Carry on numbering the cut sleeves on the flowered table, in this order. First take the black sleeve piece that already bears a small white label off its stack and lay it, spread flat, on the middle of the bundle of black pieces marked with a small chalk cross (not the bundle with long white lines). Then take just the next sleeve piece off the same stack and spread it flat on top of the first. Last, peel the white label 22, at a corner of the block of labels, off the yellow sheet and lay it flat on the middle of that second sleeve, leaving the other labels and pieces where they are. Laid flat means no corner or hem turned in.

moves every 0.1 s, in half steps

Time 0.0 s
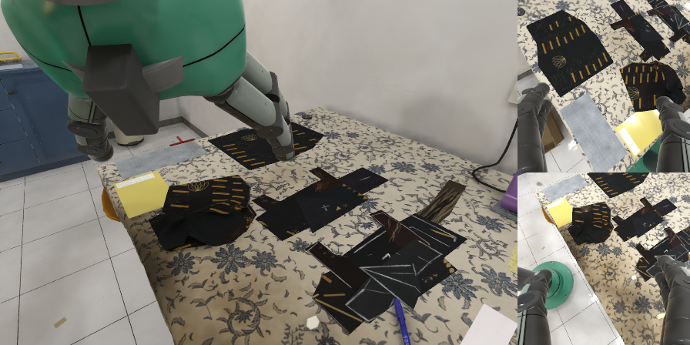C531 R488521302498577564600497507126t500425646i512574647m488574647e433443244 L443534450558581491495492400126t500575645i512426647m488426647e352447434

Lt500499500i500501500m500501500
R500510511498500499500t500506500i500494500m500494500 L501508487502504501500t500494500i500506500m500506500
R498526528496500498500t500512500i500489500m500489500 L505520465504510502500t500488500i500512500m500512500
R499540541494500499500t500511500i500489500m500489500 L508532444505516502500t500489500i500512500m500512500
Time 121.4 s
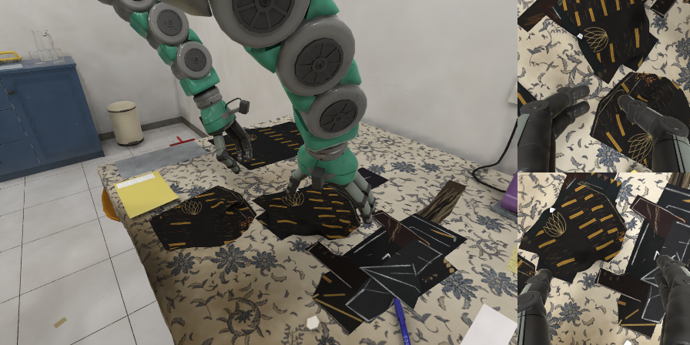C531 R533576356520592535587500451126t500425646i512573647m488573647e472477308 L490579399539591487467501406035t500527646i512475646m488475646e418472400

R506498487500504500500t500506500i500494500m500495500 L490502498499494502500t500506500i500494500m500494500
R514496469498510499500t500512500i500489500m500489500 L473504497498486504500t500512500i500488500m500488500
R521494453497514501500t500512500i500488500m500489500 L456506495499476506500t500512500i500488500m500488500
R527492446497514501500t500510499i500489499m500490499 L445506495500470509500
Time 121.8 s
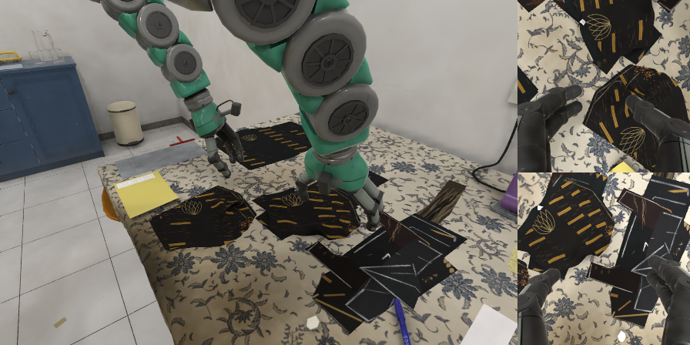C531 R537575348522592533583500444107t500437646i512561647m488562647e472476306 L483580398538592492479500402057t500538646i512464646m488464646e416470398

R528492442497516501500t500507500i500489500m500490500 L437508494499466513500
R528492442497516501500t500505500i500488500m500489500 L433508494499464513500
R527492444499516502500t500505500i500488500m500489500 L433510494499464513500
R526494443498518504500t500506500i500488496m500489499 L433510494499464513500
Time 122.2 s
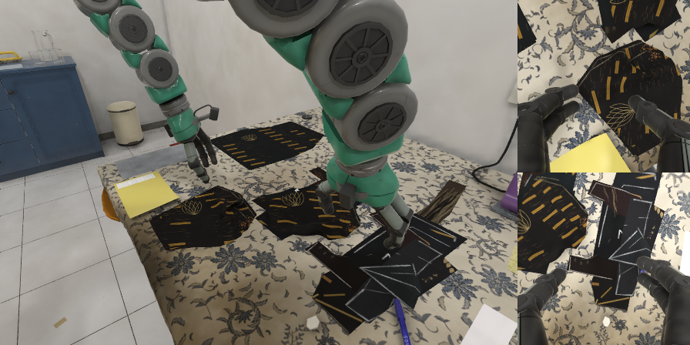C531 R543573336525592529576500435086t500445646i512547646m488549647e474476299 L468583397531595499505497400061t500540646i512462646m488462646e411466388

R526494443497518503500t500508500i500488490m500489494 L436508495501464513500
R526494442497516501500t500509500i500487485m500488489 L434510495501466513500
R527492444497516501500t500509497i500489488m500488485 L433512492499466513500
R529492445497516501500t500509493i500490493m500489489 L435510493499464513500
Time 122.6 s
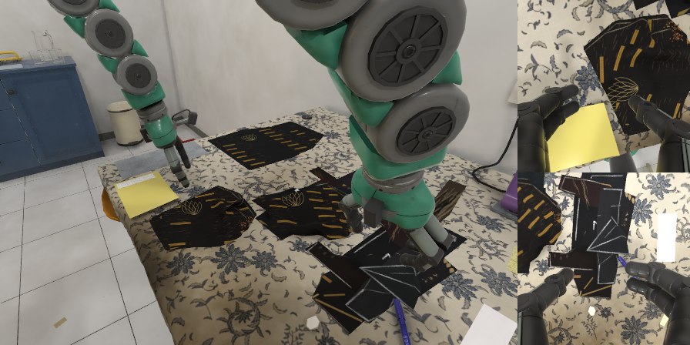C531 R548572324526593524567501426059t500455644i512530632m488532634e476476293 L454585396523597506531498405062t500540646i512462646m488462646e406465378

R528492449497516501500t500509490i500490498m500490494 L435508493499464513500
R524494452497514501500t500511487i500489499m500490498 L435508493499466513500
R515498467497510501500t500511490i500488500m500488500 L443508494499470513500
Rt500509494i500495500m500489500 L459508494500476511500
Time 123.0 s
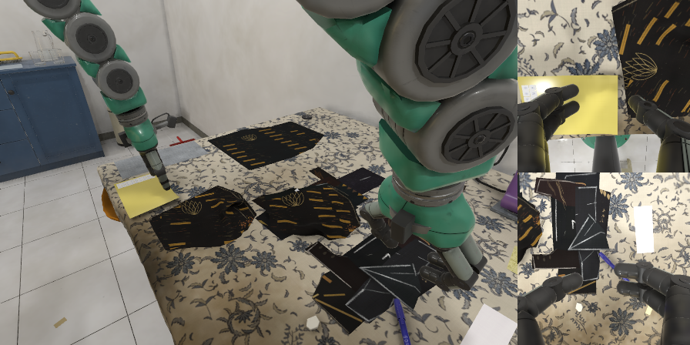C531 R552570315527594521561500420033t500469630i512518631m488520631e478476289 L441586395514599509553501415062t500540646i512462646m488462646e403465369

R499502497t500506498i500495500m500495500 L476506496499486506500
Rt500505500m500496500 L490502498500494504500
Rt500506500
Rt500507500
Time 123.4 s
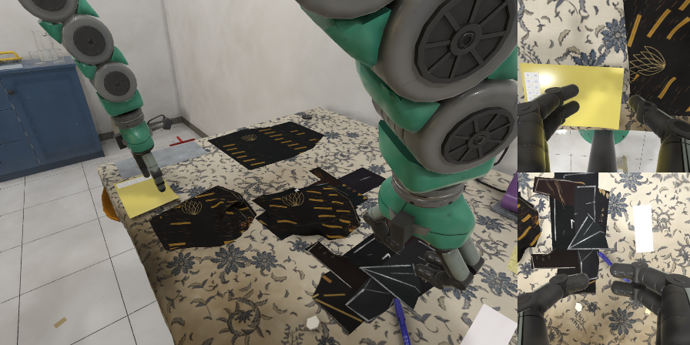C531 R552571315527594521561500420023t500475630i512515631m488515631e478476289 L439587395511599510556502417062t500540646i512462646m488462646e403466366

Rt500507500
R500500500t500506500m500499500
Rt500505500
Rt500501499i500498499m500498499 L498506499497500501500
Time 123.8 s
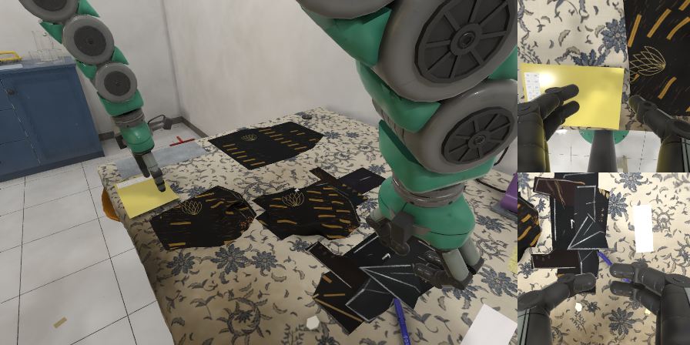C531 R552571315527594521561500420014t500483630i512514630m488514631e478476289 L439587395511599510556502417062t500540646i512462646m488462646e403466366

Rt500501500i500499500m500499500 L495518498493500506500
Rt500501499m500499499 L493528497491500511500
Rt500502500m500501500 L491532496489500515500
Ri500501500 L492532494490500513500
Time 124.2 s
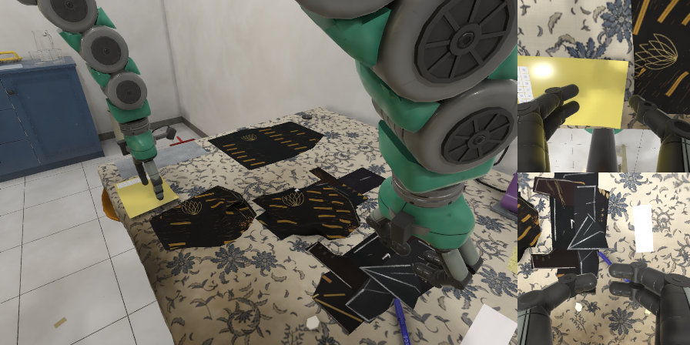C531 R552571315527594520561500420012t500484629i512514630m488513630e478476289 L437592394504600504556501417062t500540646i512462646m488462646e407469371

L495528498493500506500
L496528498497500503500
L496528498
L498522499
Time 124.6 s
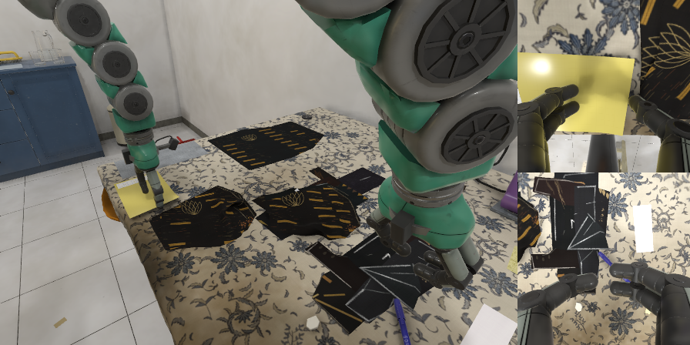C531 R552571315527594520561500420012t500485629i512514630m488514630e478476290 L436599393500600501556501417062t500540646i512462646m488462646e411474374

L500510500
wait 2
L500500500
L500504500
L500508500
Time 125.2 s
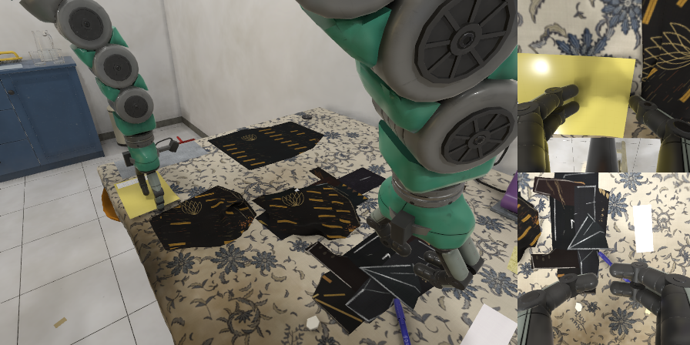C531 R552571315527594521561500420012t500485629i512514630m488514630e478476289 L437600393500600501556501417062t500540646i512462646m488462646e412475374

L500510500
L500510500
L500500500
hold
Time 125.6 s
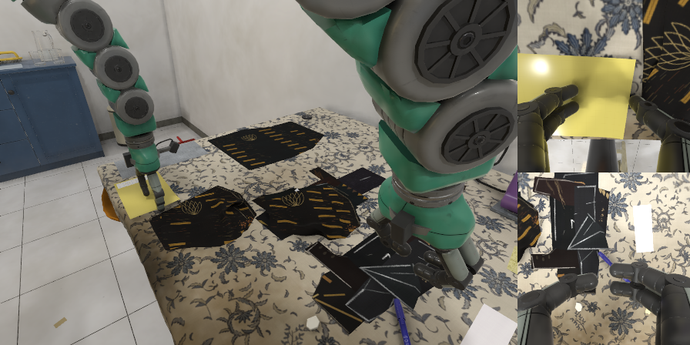C531 R552571315527594521561500420012t500485629i512514630m488514630e478476289 L437600393500600501556501417062t500540646i512461646m488461646e412475374

hold
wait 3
L500502500498500499500
Lt500497500i500503500m500503500
L500502500498500499500t500492500i500505500m500509500
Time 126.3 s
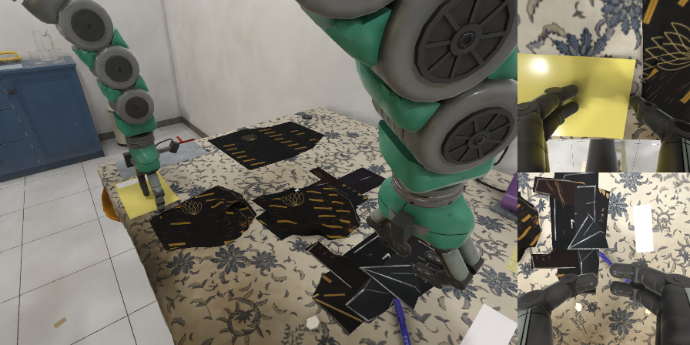C531 R552571315527594521561500420012t500485629i512514630m488514630e478476290 L437600393500600501556500417062t500540646i512461646m488461646e412475375

Lt500495500m500510500
Lt500495500i500505500m500505500
Lt500495500i500505500m500505500
Li500505500m500505500
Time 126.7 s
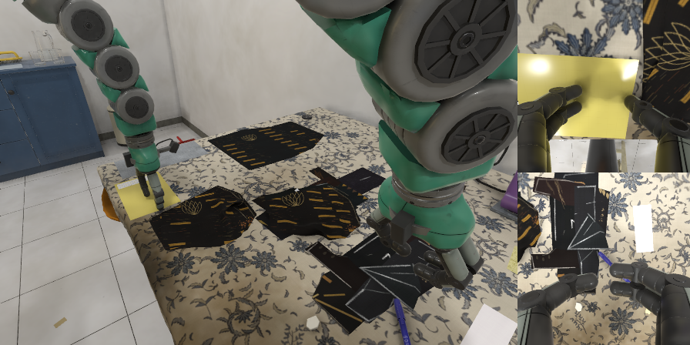C531 R552571315527594521561500420012t500485629i512514630m488514630e478476289 L437600394500600500556500417051t500533646i512467646m488465646e412475375

hold
Li500503500
Lm500505500
hold
L498504499
Lt500495499i500503500m500503500
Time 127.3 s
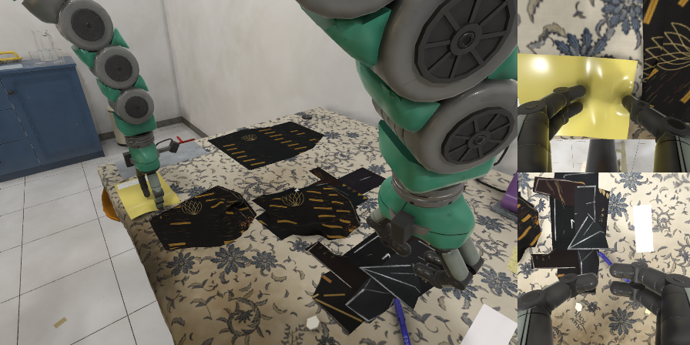C531 R552571315527594521561500420012t500485629i512514630m488514630e478476289 L437600394501600500556500417046t500531646i512471646m488466646e412475375

Lt500487497i500508499m500509499
Lt500482495i500512497m500513498
Lt500488497i500509498m500512498
Lt500496499m500508499
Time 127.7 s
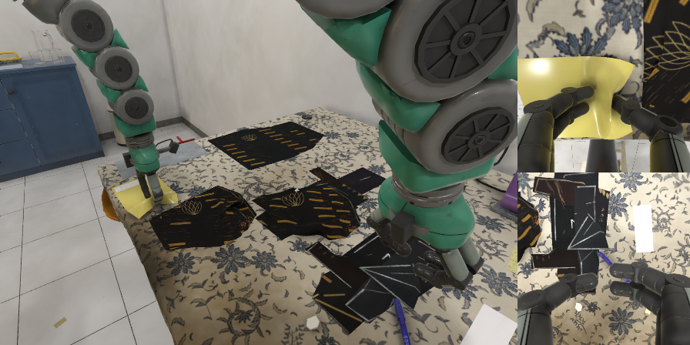C531 R552571315527594521561500420012t500485629i512514630m488514630e478476289 L436601393501600500556500417020t500516642i512481644m488476645e412475375

Lt500501502i500502501
Lt500503502i500500501m500500501
hold
Lt500502501i500500501
Li500499501m500499501
Lt500502501
hold
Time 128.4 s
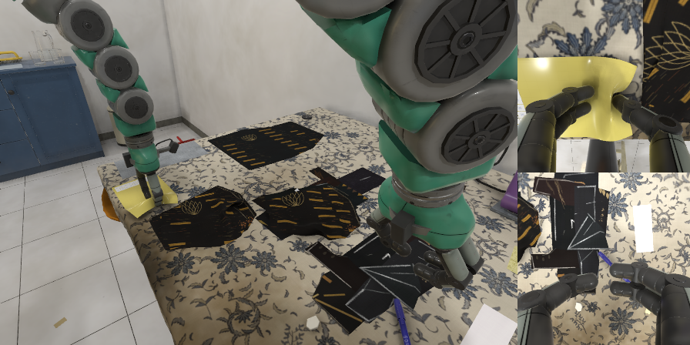C531 R552571315527594521561500420012t500485629i512514630m488514630e478476289 L436601393501600500556500417024t500520645i512481645m488477646e412475375

L500502500
Li500499501
Lt500498499i500501500m500501500
Lt500495499i500503500m500503500
Lt500493498i500505499m500505499
Lt500494498
Lt500495498i500505499m500505499
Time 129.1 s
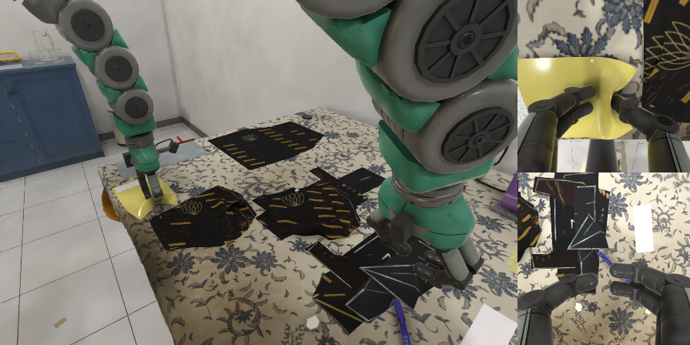C531 R552571315527594521561500420012t500485629i512514630m488514630e478476289 L436601393501600500556500417015t500514643i512484645m488480645e412475376

Lt500496499i500504499
hold
Li500504500m500502500
Lt500498500m500502500
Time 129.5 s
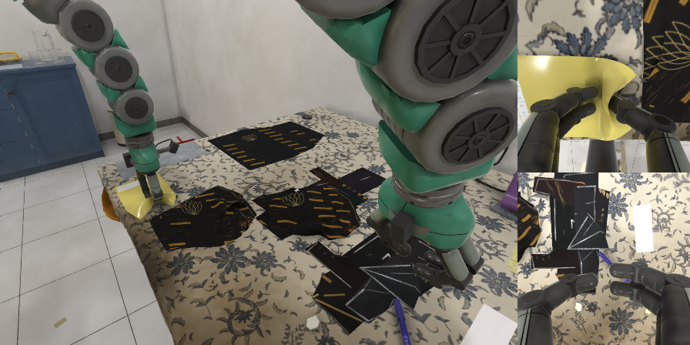C531 R552571315527594521561500420012t500485629i512514630m488514630e478476289 L436601393501600500556500417009t500511642i512486645m488484645e412475376

Lm500502500
Lt500498500i500503500m500502500
Lt500498500i500504499m500502500
Lt500498500m500502500
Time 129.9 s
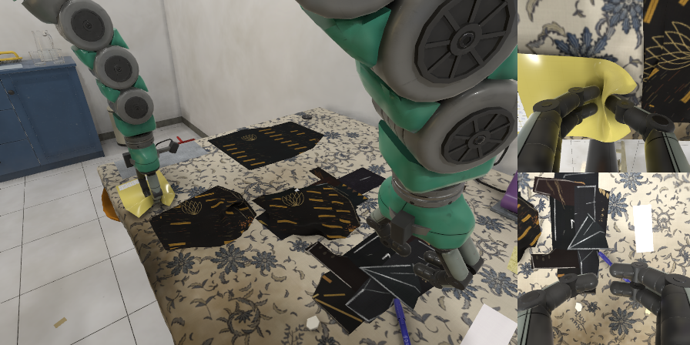C531 R552571315527594521561500420012t500485629i512514630m488514630e478476289 L436601393501600500556500417005t500509643i512488645m488486645e412475376

Lt500497500i500504499m500502500
Lm500502500
Li500504500m500502500
Lt500497499
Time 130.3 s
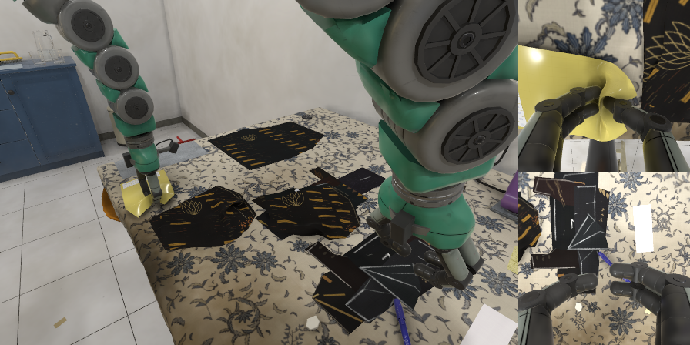C531 R552571315527594521561500420012t500485629i512514630m488514630e478476290 L436601393501600500556500417002t500507643i512490645m488487645e412475376

Li500504499m500503499
L502498501t500497499i500505499
L504484502
L505468504t500497499m500502500
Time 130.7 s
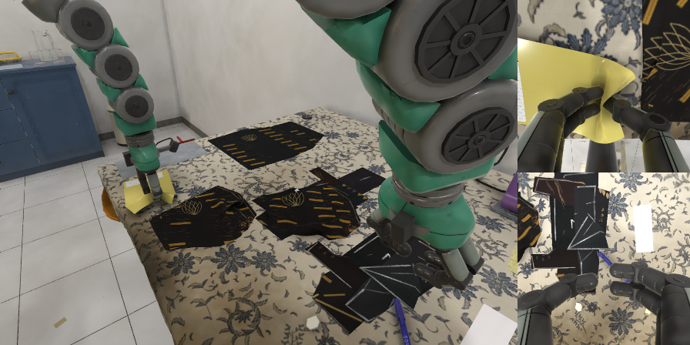C531 R552571315527594521561500420012t500485629i512514630m488514630e478476289 L437599394501600500556500417000t500506643i512492645m488489644e412474375

L506466507507502503500
L509472509514504508500
L510474511520508514500t500497499i500503499m500503499
L513472515526510516500
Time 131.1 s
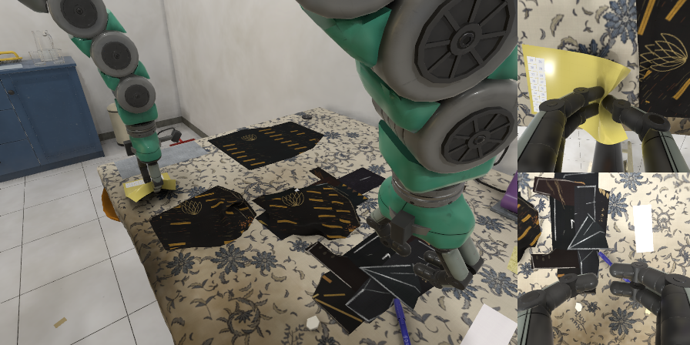C531 R552571315527594520561500420012t500485629i512514630m488514630e478476290 L438593395497600507554507416000t500506643i512493645m488490645e411473366

L509476513524510515500
L507482510518506513500t500497499i500503499m500502500
L502492505510504507500
L501498503
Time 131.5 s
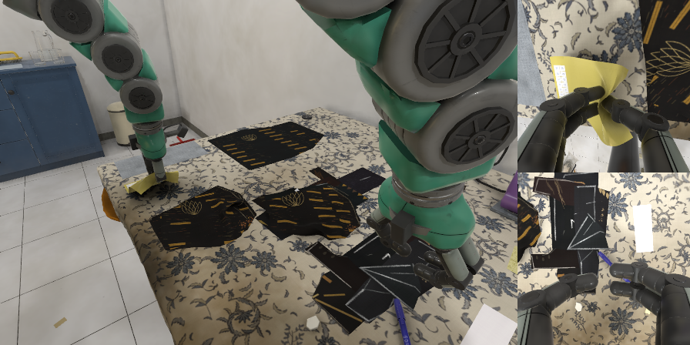C531 R552571315527594520561500420012t500485629i512514630m488514630e478476289 L440588398488597523548526416000t500505643i512493645m488491645e411477355

L500500500
Lt500496499i500504499m500502499
hold
hold
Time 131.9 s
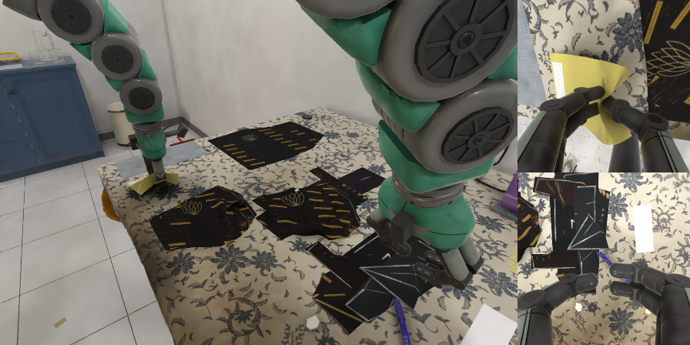C531 R552571315527594521561500420012t500485629i512514630m488514630e478476290 L440588398488597523547526416000t500505643i512493646m488490645e411477355

Lm500503499
L502494501t500496498i500505498
L510472502505506502500
L518448504509514504500
L524430504511520505500
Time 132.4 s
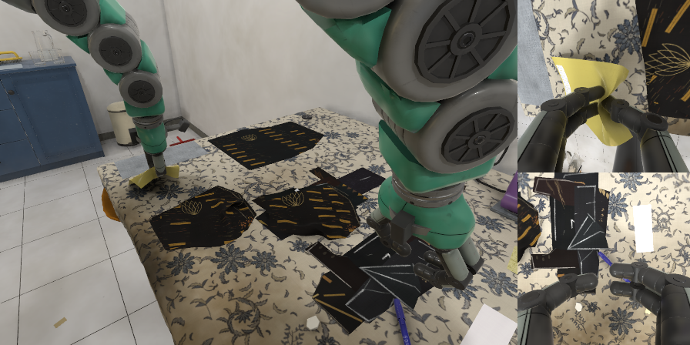C531 R552571315527594520561500420012t500485629i512514630m488514630e478476290 L441583398488596527543529414000t500505643i512493646m488491645e410475353

L526420505513522506500
L531418505515522507500
L539424500514524504500
L539442496512526503500
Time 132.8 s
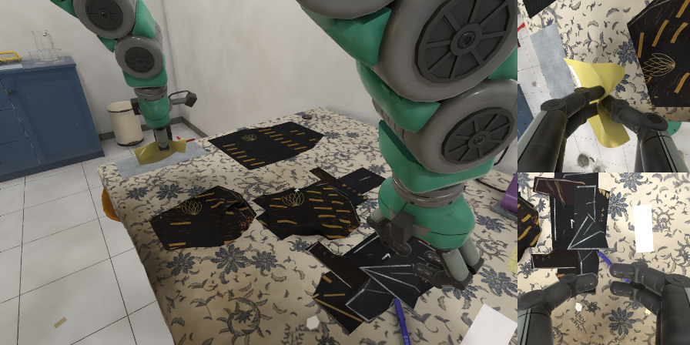C531 R552571315527594520561500420012t500485629i512514630m488514630e478476290 L448566399490592538527539412000t500505643i512493646m488491645e406469348

L544458489508528501500
L541474488504532500500
L539484487503534497500
L541490483502536496500
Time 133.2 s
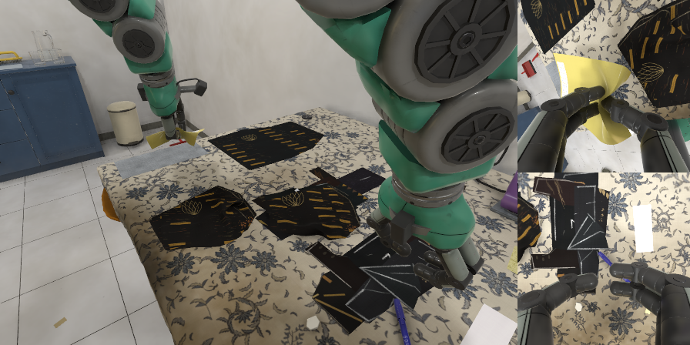C531 R552571315527594520561500420012t500485629i512514630m488514630e478476290 L457559397499590543507543410000t500505643i512494646m488491645e405467346

L546492481502538496500
L546494481502536495500
L549494478502536495500
L549496478502536496500
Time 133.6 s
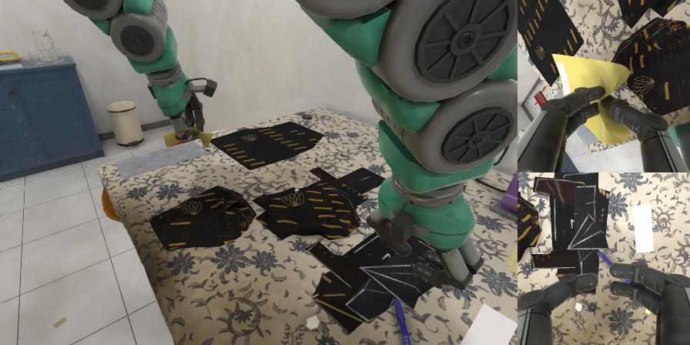C531 R552571315527594520561500420012t500485629i512514630m488514630e478476290 L468557393514589543484544412000t500505643i512494646m488491645e405466344

L549496478502536496500
L552496477502536495500
L553496476502536495500
L551498475502536496500
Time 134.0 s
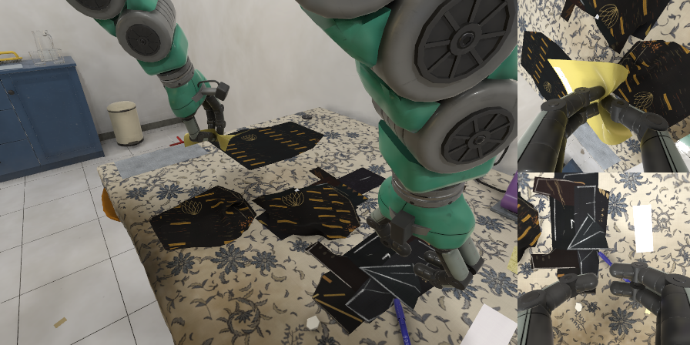C531 R552571315527594520561500420012t500485629i512514630m488514630e478476289 L479557387526588539462546420000t500505643i512494646m488491645e407466344

L552498473500538496500
L555500470500536496500
L558502465501536498500
L561504462501538498500
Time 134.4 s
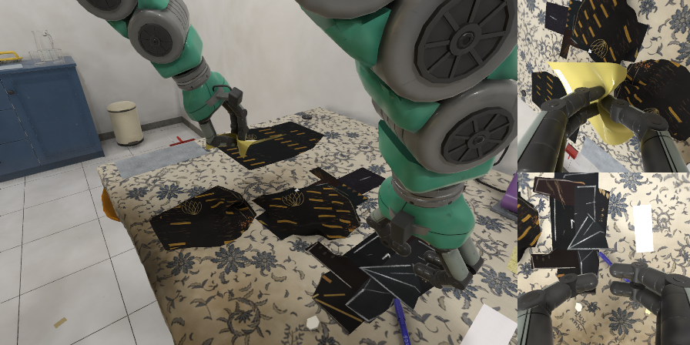C531 R552571315527594520561500420012t500485629i512514630m488514630e478476290 L489557382535588532445547431000t500505643i512494646m488491645e411466347

L562506460499538497500
L563506458499536497500
L561506457498536499500m500503499
L562510455498538499500
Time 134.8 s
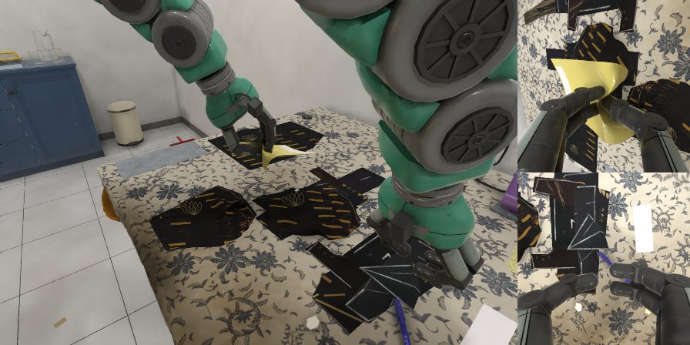C531 R552571315527594520561500420012t500485629i512514630m488514630e478476290 L504558372543588520427547450000t500505643i512494646m488491645e418468352

L564508455498538499500
L563506458499536497500
L558510460498534499500
L548504467499528497500
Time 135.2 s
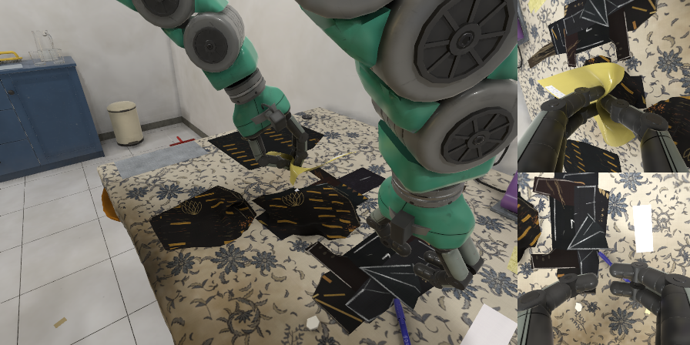C531 R552571315527594520561500420012t500485629i512514630m488514630e478476290 L517560362547588508417547471000t500505643i512494646m488491645e427473357

L534504478499520497500
L519502487499512497500
hold
hold
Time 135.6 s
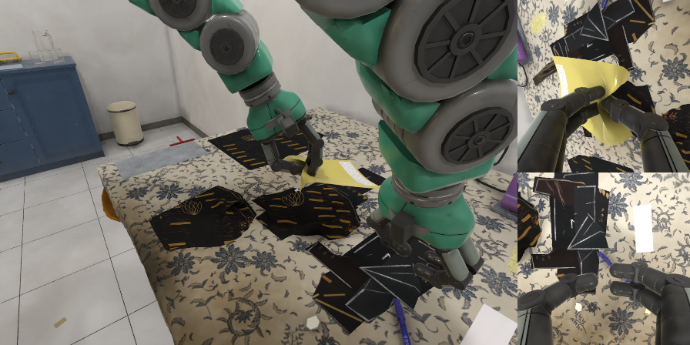C531 R552571315527594520561500420012t500485629i512514630m488514630e478476289 L522561359548588504415548479000t500505643i512494646m488491645e430475358

hold
hold
hold
hold
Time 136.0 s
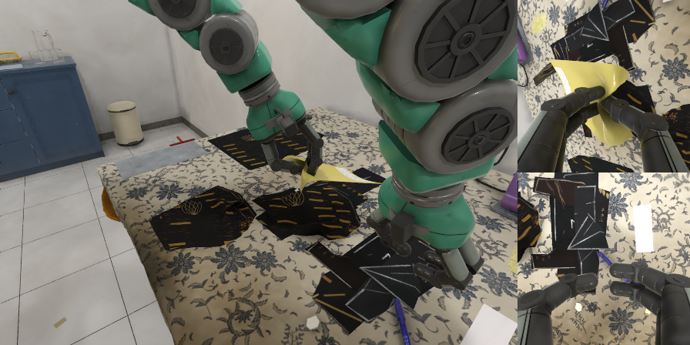C531 R552571315527594521561500420012t500485629i512514630m488514630e478476290 L522561359548588504415548479000t500505643i512494646m488491645e430475358

hold
hold
hold
hold
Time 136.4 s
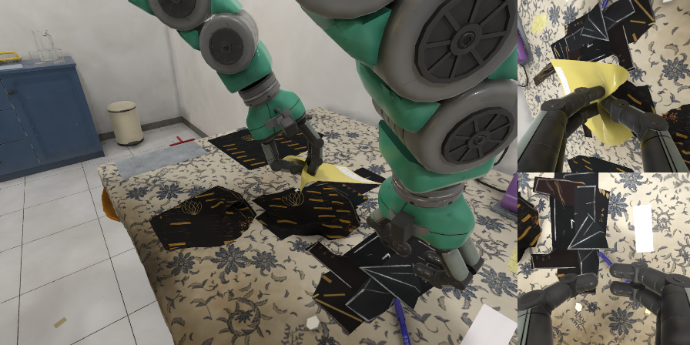C531 R552571315527594521561500420012t500485629i512514630m488514630e478476289 L522561359548588503415548479000t500505643i512494646m488491645e430475358

hold
hold
hold
L494526499501498503500
L488556497502498505500
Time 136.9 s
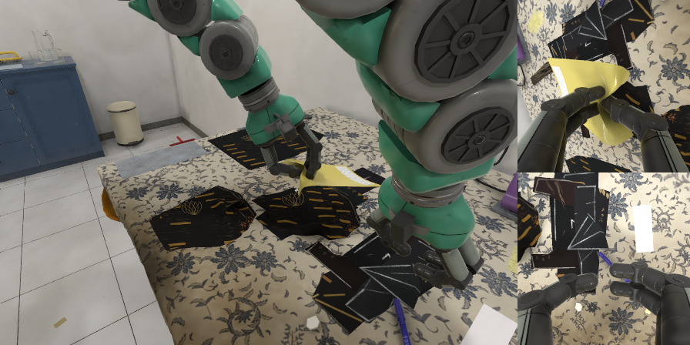C531 R552571315527594521561500420012t500485629i512514630m488514630e478476289 L521564359547588504414547478000t500505643i512494646m488491645e430476358

L484578497503498508500
L484578497503498508500
L487552499
L494520499
